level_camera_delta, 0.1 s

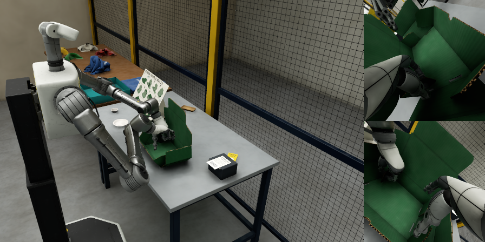R -90 929 1457, 17 98 9, 78 -19 59, 104, tips 9 -10 133, 26 111 135, 7 113 136, -11 44 71. L -108 1029 1662, 9 97 24, -60 -14 79, 0, tips 18 -40 121, 21 -55 120, 7 -49 64, -11 -46 60. Base. Camera 1063, 1 48 88, 100 -2 0

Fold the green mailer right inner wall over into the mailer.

R492491476505516492500t500500501i500502500m500500500r500500500 L499513503500500501500t502479492i502513493m500501504r500500501 B500500500
